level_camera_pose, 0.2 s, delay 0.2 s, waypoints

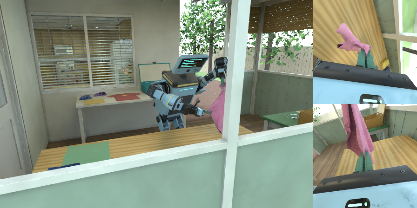R 410 508 1579, 92 24 30, 31 1 -95, 3. L 529 300 1634, 1 86 -51, -38 -47 -80, 3. Base. Camera 1547, 0 26 96, 100 2 0
R603627645592524530531501405003 L632575658501586449462453420003 B500500500

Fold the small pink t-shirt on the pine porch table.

R599624644591526531531502405000 L633576659499586450441459431000
